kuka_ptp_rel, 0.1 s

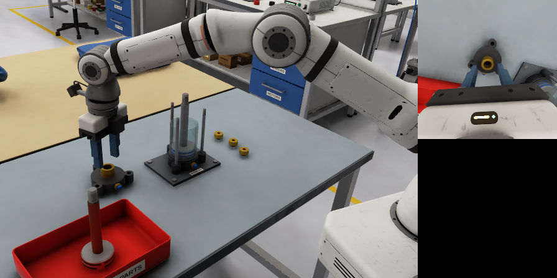R joints -52 58 55 0 67 14, 500 562 77, 0 0 -100, 61 -79 0, 46. Torso joints 480. Camera -327 716 611, 77 -39 -50, -41 -91 7

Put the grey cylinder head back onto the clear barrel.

PTP_REL {A1 -0.02, A2 0.27, A3 0.21, A4 -0.01, A5 -0.48, A6 0.02}
